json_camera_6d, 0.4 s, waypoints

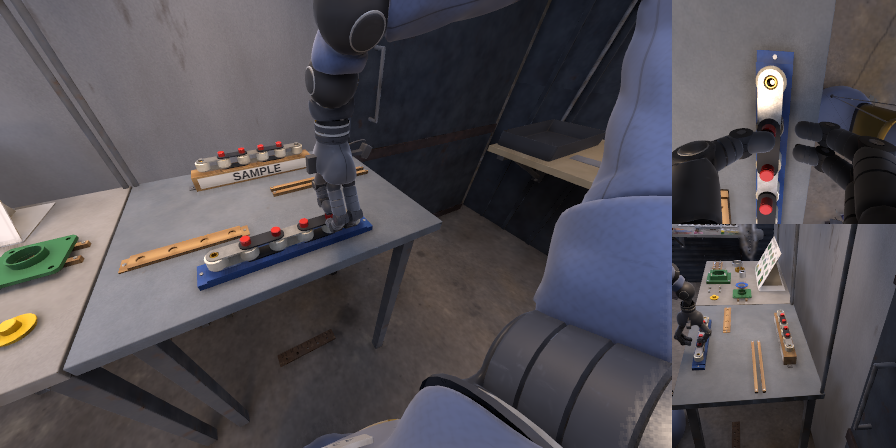R -8 -13 503, -1 77 64, 45 58 -68, 21, tips 0 -22 156, 15 22 160, -15 22 160. Base. Camera 385, 0 -77 -64
{"arm": {"position": [-0.008, -0.013, 0.503], "rotation": [0.894, -0.282, 0.348, 0.448, 0.576, -0.684], "gripper": 0.021, "thumb": [0.000, -0.022, 0.156], "index": [0.015, 0.022, 0.160], "middle": [-0.015, 0.022, 0.160]}, "base": [0.000, 0.000, 0.000]}

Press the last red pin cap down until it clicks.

{"arm": {"position": [-0.008, 0.002, 0.515], "rotation": [0.895, -0.282, 0.345, 0.446, 0.572, -0.688], "gripper": 0.023, "thumb": [0.000, -0.024, 0.161], "index": [0.015, 0.022, 0.160], "middle": [-0.015, 0.022, 0.160]}, "base": [0.000, 0.000, 0.000]}
